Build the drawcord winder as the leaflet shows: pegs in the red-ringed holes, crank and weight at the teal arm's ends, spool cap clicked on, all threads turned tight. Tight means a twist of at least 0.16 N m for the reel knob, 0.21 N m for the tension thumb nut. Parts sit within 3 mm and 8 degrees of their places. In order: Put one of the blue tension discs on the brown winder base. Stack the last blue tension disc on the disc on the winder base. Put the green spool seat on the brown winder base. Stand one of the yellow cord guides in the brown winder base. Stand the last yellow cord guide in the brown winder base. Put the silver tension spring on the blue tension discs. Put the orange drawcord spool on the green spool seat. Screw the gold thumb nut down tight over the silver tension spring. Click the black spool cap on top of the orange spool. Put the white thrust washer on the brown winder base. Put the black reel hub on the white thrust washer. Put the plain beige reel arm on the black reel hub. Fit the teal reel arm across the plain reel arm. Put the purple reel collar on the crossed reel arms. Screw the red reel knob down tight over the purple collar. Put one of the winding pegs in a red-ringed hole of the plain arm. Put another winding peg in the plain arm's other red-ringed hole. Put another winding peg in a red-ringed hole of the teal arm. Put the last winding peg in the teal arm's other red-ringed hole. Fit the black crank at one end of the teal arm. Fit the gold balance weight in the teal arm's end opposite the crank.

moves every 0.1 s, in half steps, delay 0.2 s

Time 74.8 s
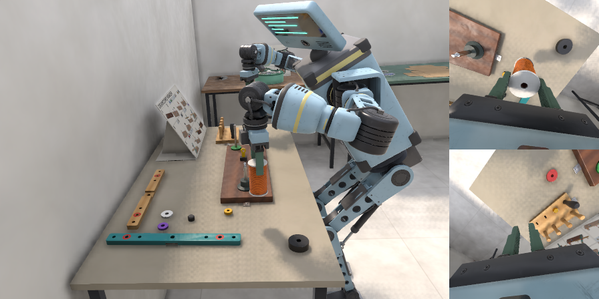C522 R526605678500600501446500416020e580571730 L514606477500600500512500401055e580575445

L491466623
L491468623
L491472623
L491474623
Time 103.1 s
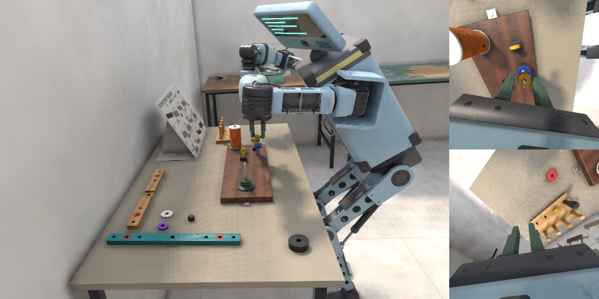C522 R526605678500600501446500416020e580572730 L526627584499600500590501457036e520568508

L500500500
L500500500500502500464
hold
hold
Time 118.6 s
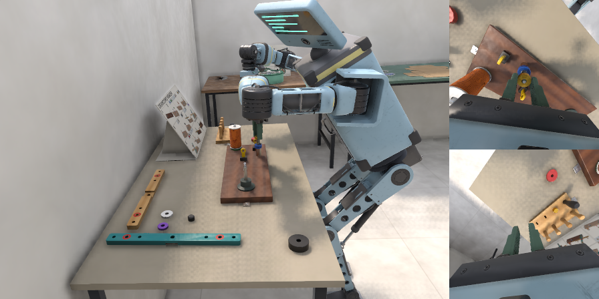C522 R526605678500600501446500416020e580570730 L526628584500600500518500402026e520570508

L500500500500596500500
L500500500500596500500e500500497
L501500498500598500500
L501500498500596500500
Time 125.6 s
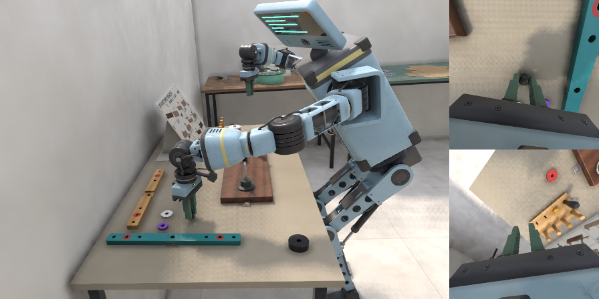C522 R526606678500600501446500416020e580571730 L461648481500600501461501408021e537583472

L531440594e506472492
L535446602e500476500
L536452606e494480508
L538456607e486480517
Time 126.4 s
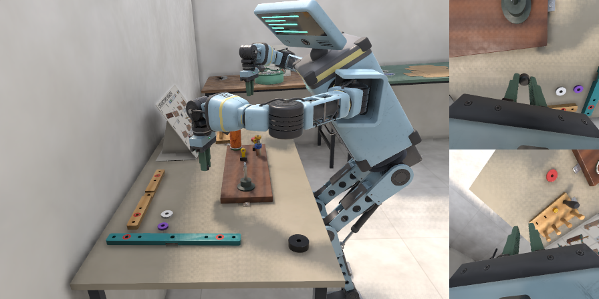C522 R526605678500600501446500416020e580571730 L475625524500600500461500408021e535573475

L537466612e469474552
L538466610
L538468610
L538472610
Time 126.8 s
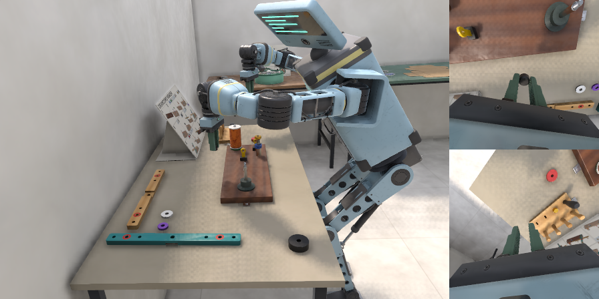C522 R526605678500600501446500416020e580570730 L483617549500600500461500408021e528568486

L538474613e472478573
L538476613
L538478613
L537482612
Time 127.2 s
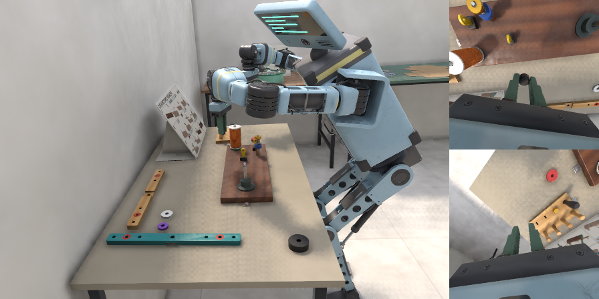C522 R526606678500600501446501416020e580571730 L492611573500600500461500408021e521564503

L538490610e491484592
L536496606
L529508587
L521524562
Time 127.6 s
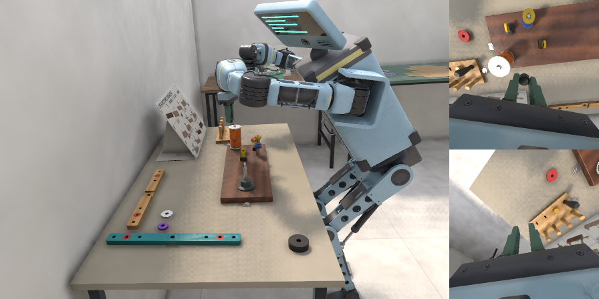C522 R526605678500600501446500416020e580570730 L500609598500600500461500408021e519561524

L511528533
L505528512
L502520501
L500512500
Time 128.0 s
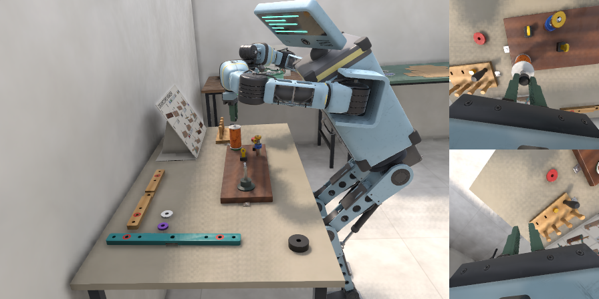C522 R526606678500600501446500416020e580570730 L503614607500600500461500408021e518564532

hold
L500502500
hold
hold
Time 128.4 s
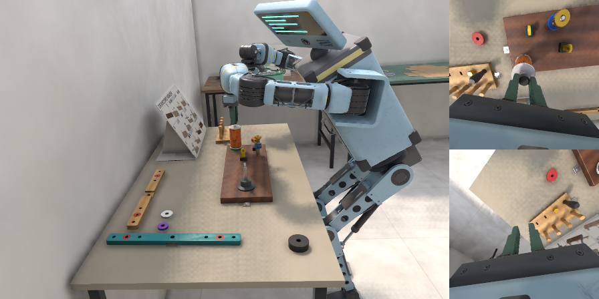C522 R526605678500600501446500416020e580570730 L503616607500600500461500408021e518565532

hold
L500502500
L499504502
L499506502
L502508501
L500508500
L500508500
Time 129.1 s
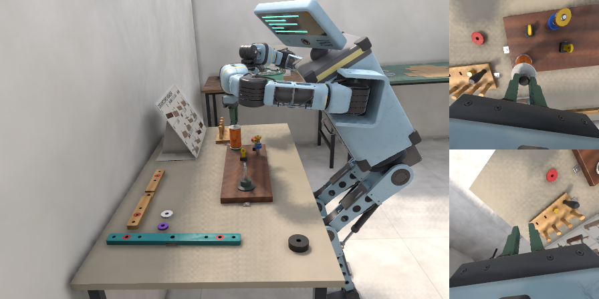C522 R526606678500600501446500416020e580570730 L502617607500600500461500408021e518566532

L500510500
L500510500
L500508500
L500510500
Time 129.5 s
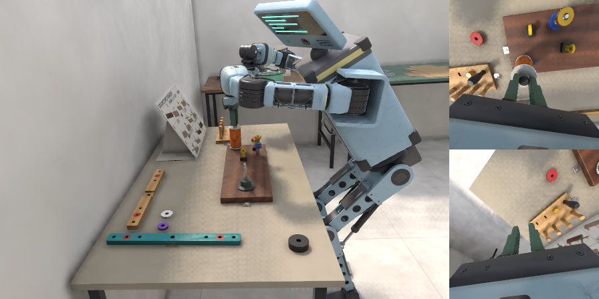C522 R526606678500600501446500416020e580570730 L503619607500600500461500408021e518567532

L500514500
L500516500
L500518500
hold
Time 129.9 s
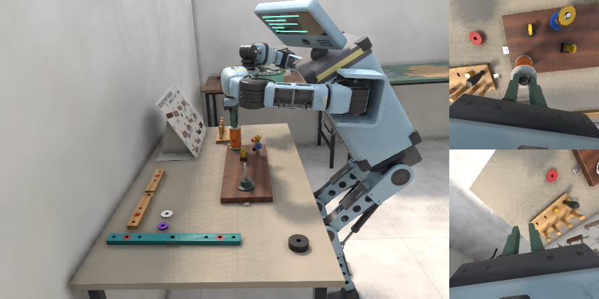C522 R526605678500600501446500416020e580570730 L502619607500600500461500408021e518568532

hold
L500506500
L500498500e501490498
L500496500
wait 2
L500496500500500500540
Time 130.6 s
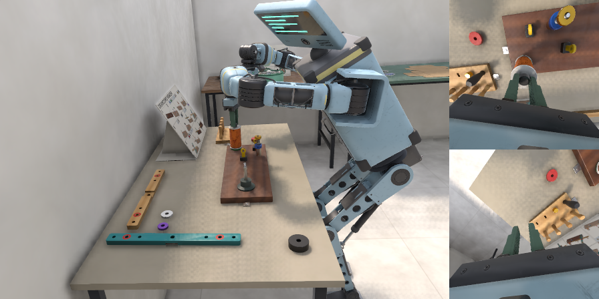C522 R526606678500600501446500416020e580570730 L502619607500600500461500408021e518567532

L500496500500500500540
L500496500500500500538
hold
hold
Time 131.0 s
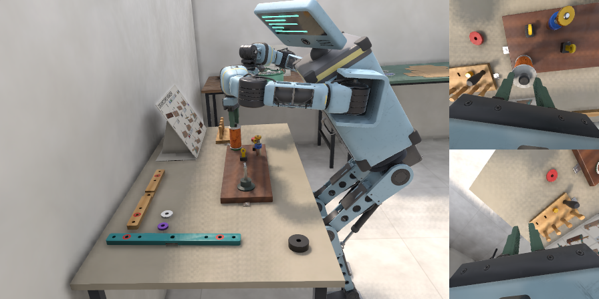C522 R526605678500600501446500416020e580570730 L502619607500600500461500408055e518566532

hold
L497490497500498500500
L494470492500496500500
L480458480500490500500
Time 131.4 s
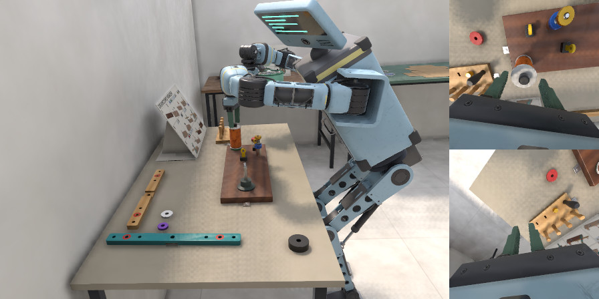C522 R526606678500600501446500416020e580570730 L502618607500600500461500408065e518566532

L461462462500482500500
L443478444500474500500
L427496428500466500500
L419510422500462500500
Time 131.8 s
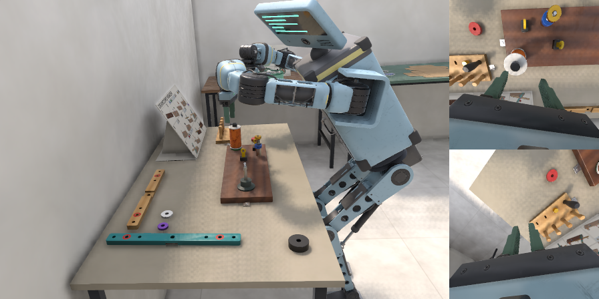C522 R526605678500600501446500416020e580570730 L494610599500600500474500404065e518563526

L421522420500462500500e500508456
L421528420500462500500
L419532422500462500500
L421536423499464502500
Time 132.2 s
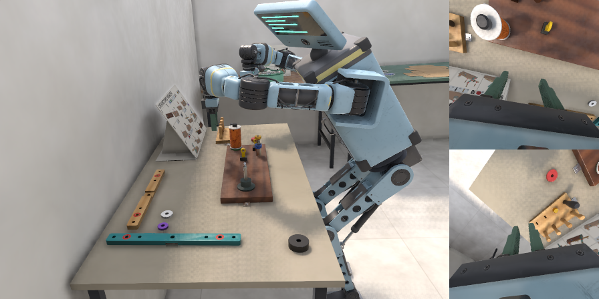C522 R526606678500600501446500416020e580571730 L477614581501600501503501400065e518565517

L424540423499464502500
L427540426499466502500
L432538432499468502500
L443534444499472502500e498512514
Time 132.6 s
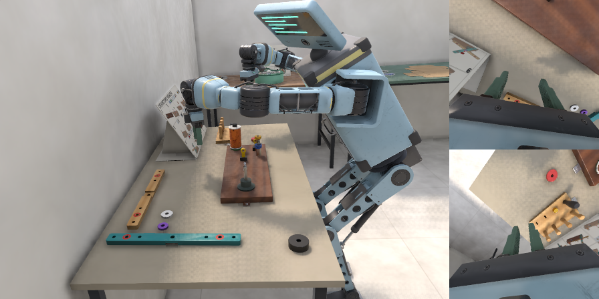C522 R526605678500600501446500416020e580571730 L460623564501600501530501405065e518571514

L458526460502480501500
L474514478502490501500
L489506491499496502500
hold
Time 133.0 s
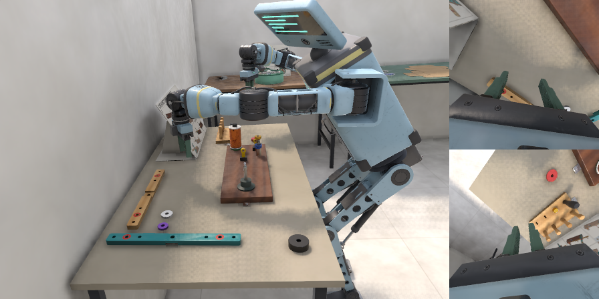C522 R526606678500600501446500416020e580570730 L451629554501600502545501411065e518574517

hold
L500500500
B501500501
B505504507
B514512520
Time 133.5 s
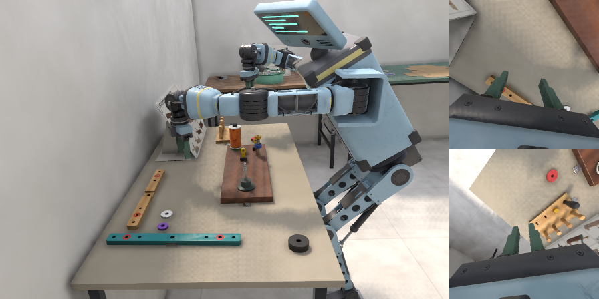C522 R526605678500600501446500416020e580570730 L450628554500600501545501411065e518574517

B523521533
B531527543
B535530548
B535531550
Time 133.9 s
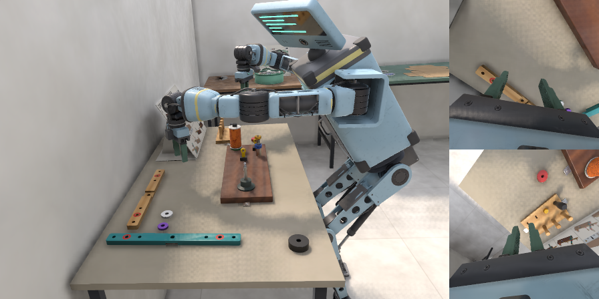C522 R512605665499600500452500412020e558570718 L446628536500600500552501414065e515574500

B532529547
B527524539
B520517528
B510509514
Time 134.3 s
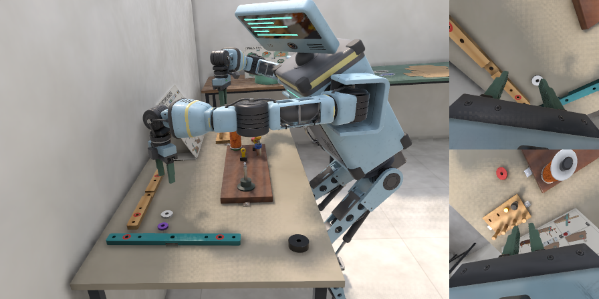C522 R486606634500600501466501406020e525570695 L439629497500600501564501423065e514574473

hold
hold
hold
hold
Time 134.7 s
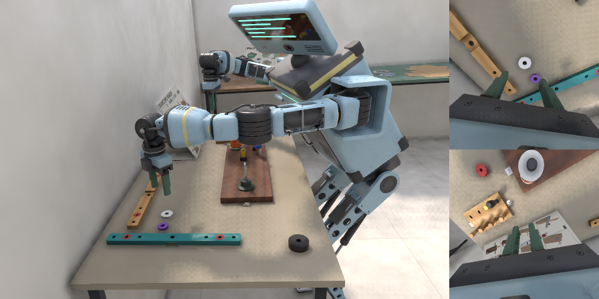C522 R480605626500600501469501405020e520570690 L439629487500600501567501425065e514574468

hold
hold
hold
L501522498
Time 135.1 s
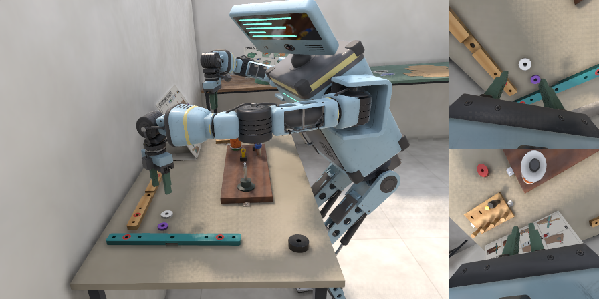C522 R481606626500600501469500405020e520570691 L439629488500600501567501425065e514574469

L503548497
L503570497
L501580498500498500500
L502568501
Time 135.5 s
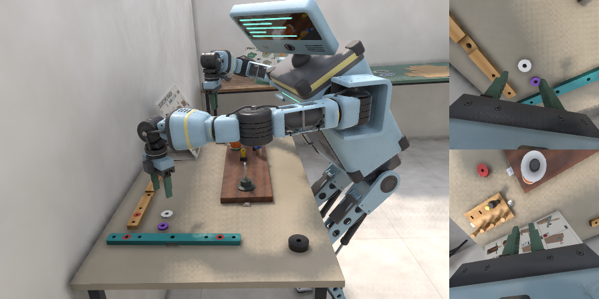C522 R481606626500600501469500405020e520570691 L439635487500600501567501425065e514579468

L502544501
L500522500
L500512500
hold
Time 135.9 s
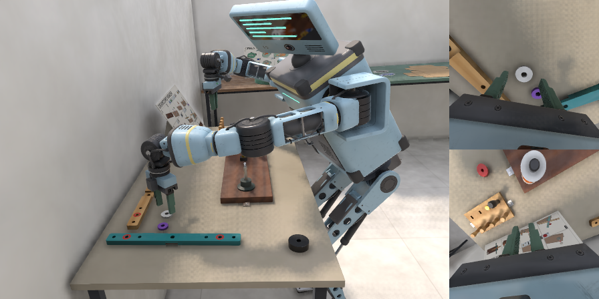C522 R481606626500600501469500405020e520570691 L440648487500600501567501426065e514585469

L500502500
hold
hold
L500516500
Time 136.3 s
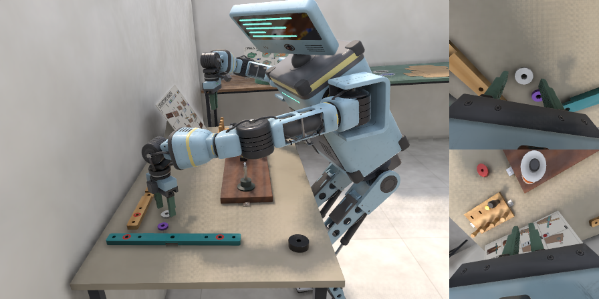C522 R481605626499600501469500405020e520570691 L439649487500600501567501426065e514585469

L500528503
L500520503
L498504499
hold
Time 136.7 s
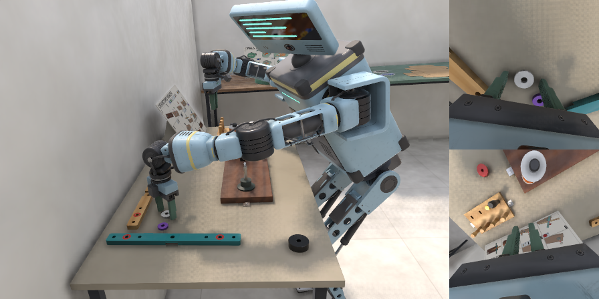C522 R481606626500600501469500405020e520570691 L439653487500600501567501426065e514587470

hold
L500500500500500500460
L500500500500500500460
L500500500500500500460
L500500500500500500460
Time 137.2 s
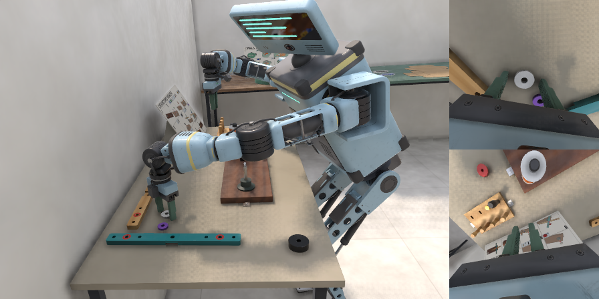C522 R481606626500600501469500405020e520570691 L439653487500600501567501426056e514587470

L500500500500500500490
L500500500500500500490
L502496501500500500490
L506476502e500480487
L515452504
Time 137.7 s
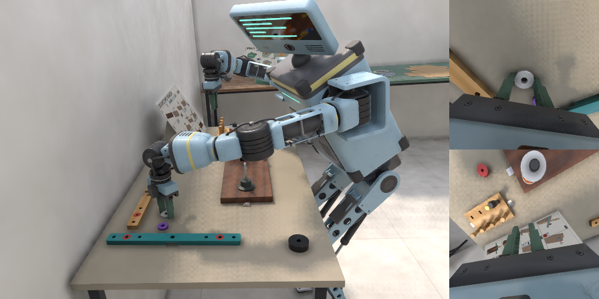C522 R481606626500600501469500405020e520570691 L439653487500600501567501426039e514587470

L535436514
L556428523
L573428528
L585432532e533456442
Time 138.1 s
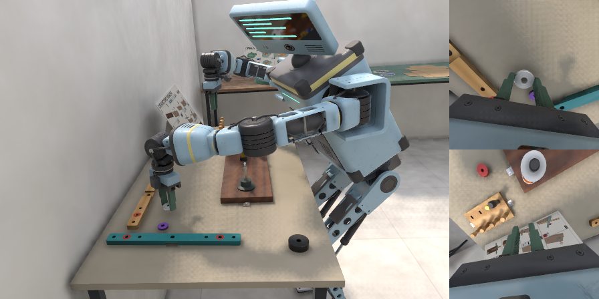C522 R481606626500600501469500405020e520571691 L445642490499600500567501426039e518579460

L591438537e535458449
L596440538e530466458
L597446540e530470465
Re499498502 L602452541e526472469
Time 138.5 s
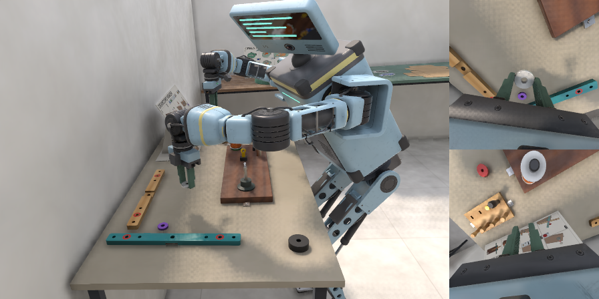C522 R481605626499600500469500405020e520571691 L464627497499600500567501426039e526570448

L602454541e522472477
L607466540e520484480
L600468542e515476489
L598484538
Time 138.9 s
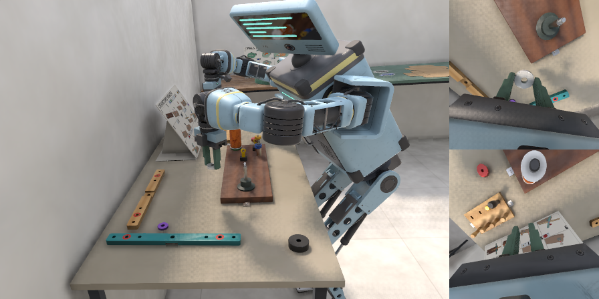C522 R481606626500600501469500405020e520570691 L486617506499600500567501426039e531564443

L581502531
L556518523
L532530514
L513532506
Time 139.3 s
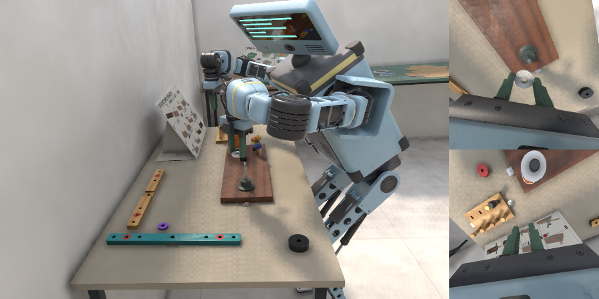C522 R481605626499600501469500405020e520570691 L505615514499600499567500426039e532563442

L503524503
L499512502
L500506500
hold
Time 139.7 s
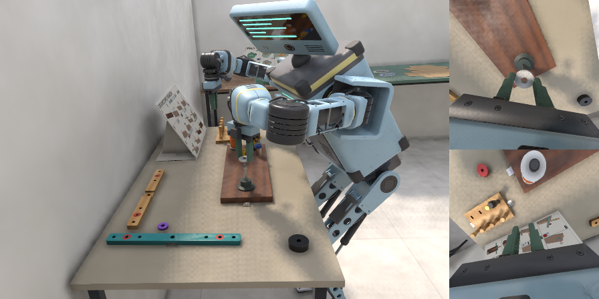C522 R481605626500600501469500405020e520570691 L508621515500600500567500426039e531566442

L500502500
hold
hold
hold
hold
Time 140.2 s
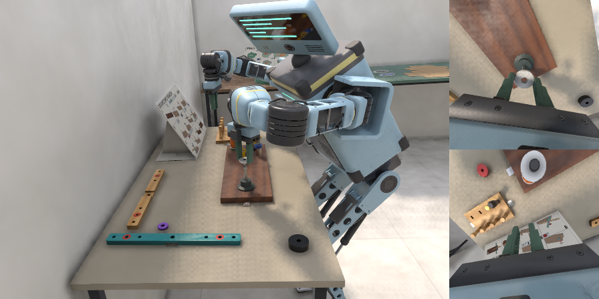C522 R481606626500600501469500405020e520570691 L508622515500600500567500426039e531566442

L499504502
L499508502
L500510500
L500510500
L500510500
L500510500
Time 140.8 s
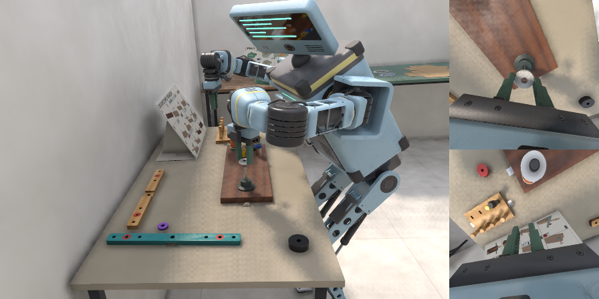C522 R481606626500600501469500405020e520570691 L508623515500600500567500426039e531567442

L500510500
L500510500
L500510500
L500510500
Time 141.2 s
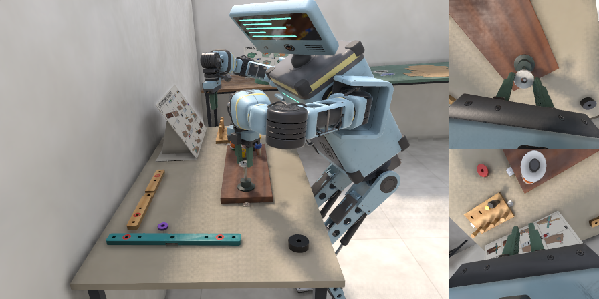C522 R481606626500600501469500405020e520570691 L508626515500600500567500426039e531568442

L501510498
L500508500
hold
hold
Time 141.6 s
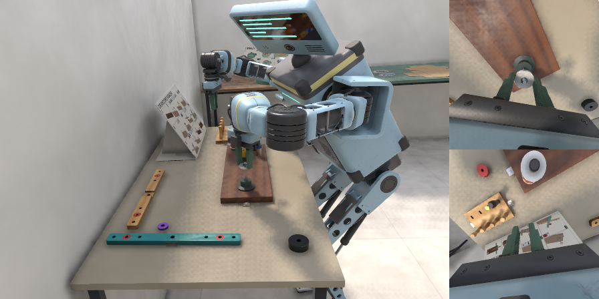C522 R481605626499600501469500405020e520570691 L508628515500600500567500426039e531570442

hold
L500516500
L500534500e500512497
L498544499e497516503
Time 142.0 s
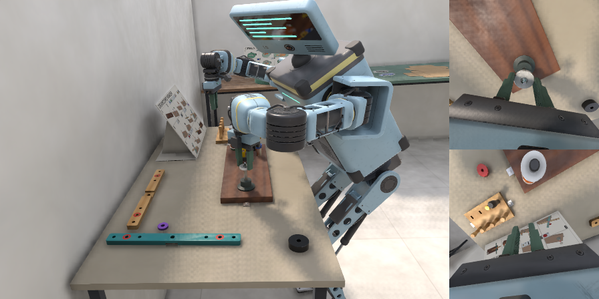C522 R481605626499600501469500405020e520570691 L508629515499600500567500426039e531570442

L498542499
L500536500
L500526500
L500514500
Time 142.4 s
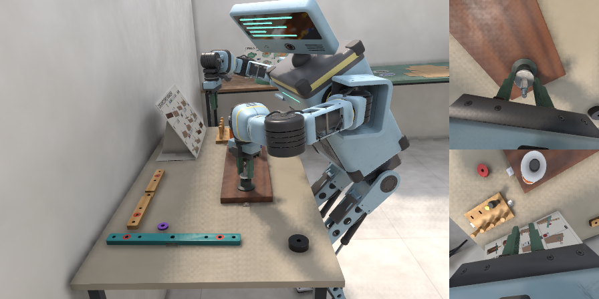C522 R481606626500600501469500405020e520570691 L508638515500600500567500426039e530575442

hold
hold
L500502500500500500540
L500502500500500500540
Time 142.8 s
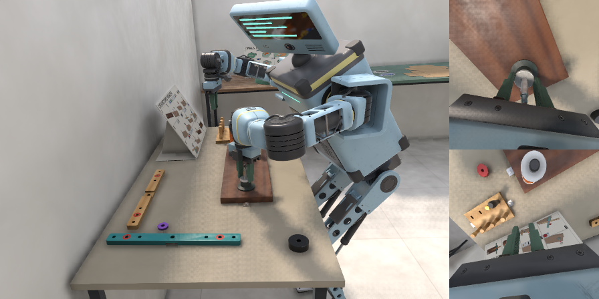C522 R481605626500600501469500405020e520570691 L507640515500600500567500426039e530576442

L500500500500500500533
hold
hold
hold
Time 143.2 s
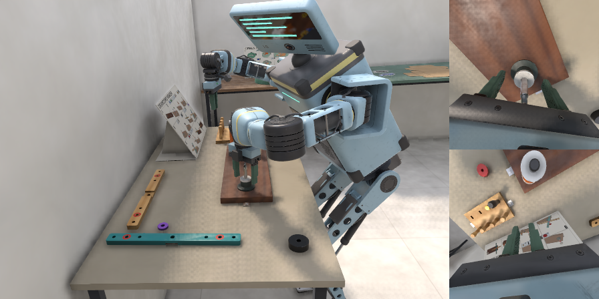C522 R481605626500600501469500405020e520570691 L507640515500600500567500426080e530576442

L498486499
L500458497
L503428490500502500500
L508402478500506500500
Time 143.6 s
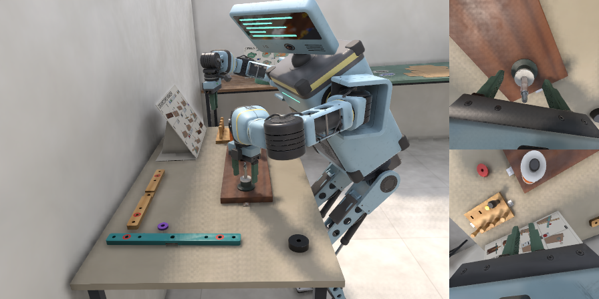C522 R481606626500600501469500405020e520570691 L507636515499600500567500426080e531574442

Re500502500 L516398459500508500500e542444465
L523410438500512500500
L530434418500516500500
L538462399500518497500
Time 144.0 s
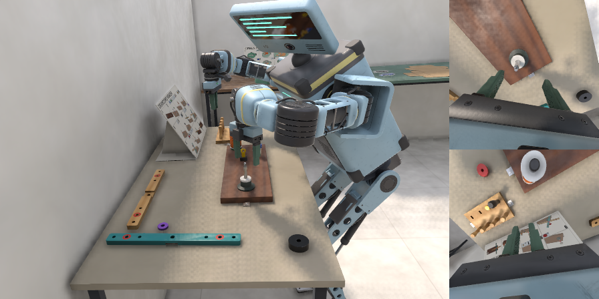C522 R481605626500600500469500405020e520570691 L511615506499600500562501422080e540563434

L541486388498520499500
L544508385498522499500
L544524385498522499500
L543538390500522500500
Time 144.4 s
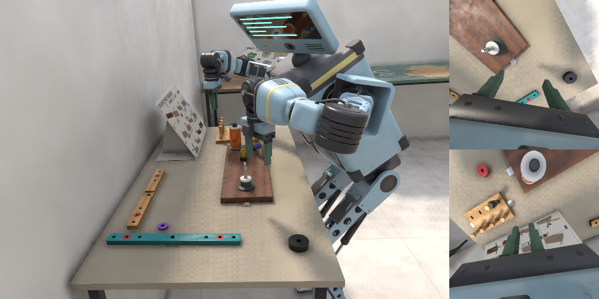C522 R481606626500600500469500405020e520570691 L520611483499600500549501413080e564566420

L542548394498520499500
L539556397498520499500
L538564402498520499500
L537570406497518500500
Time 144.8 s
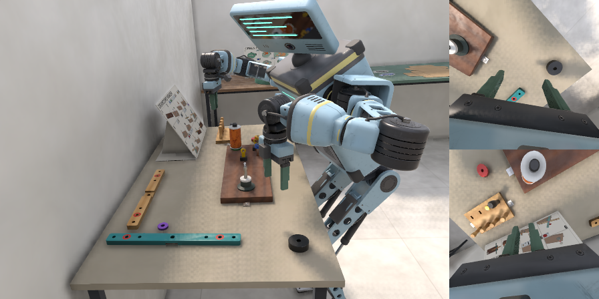C522 R481605626500600500469500405020e520570691 L530621459499600501535501406080e593574415

L534578416499516502500e580516510
L527582431500514500500
L519572453500510500500
L509554476
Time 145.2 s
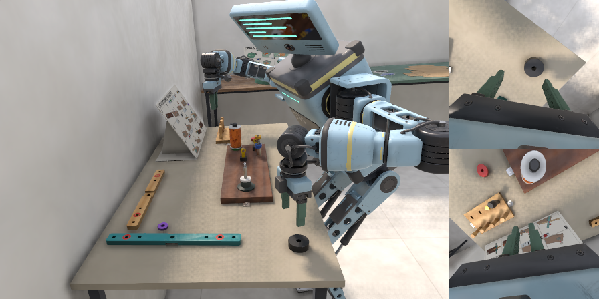C522 R481606626499600501469500405020e520571690 L537638441500600501523501403080e610577417

L502536494
L500518500
L500508500
L500504500
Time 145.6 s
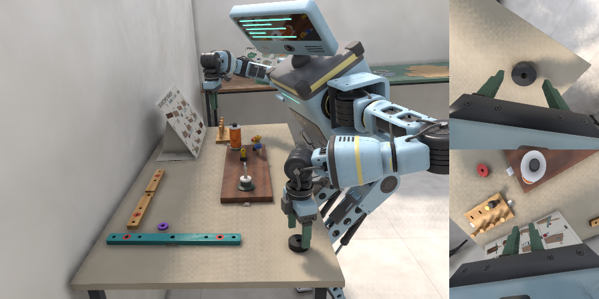C522 R481605626499600501469500405020e520571690 L538647438499600500521500402080e612577417

hold
hold
hold
L500512500
L500526500
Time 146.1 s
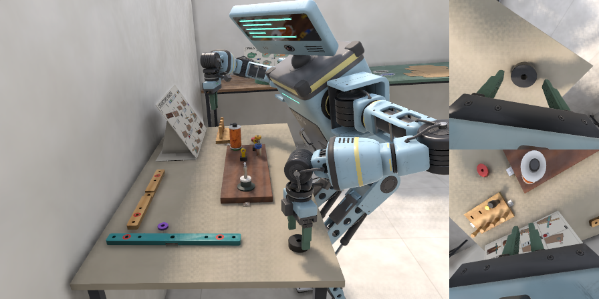C522 R481606626500600501469500405020e520571690 L538647438499600500521500402080e612577417

L499528502
L499522502
L500512500
hold
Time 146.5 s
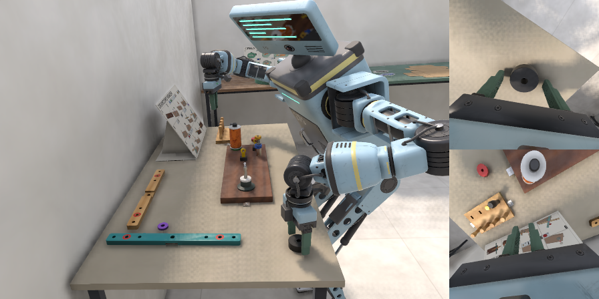C522 R481606626500600501469500405020e520571690 L538652438499600500522500402080e610577417

hold
L500500500500502500460
L500500500500502500460
L500500500500500500460
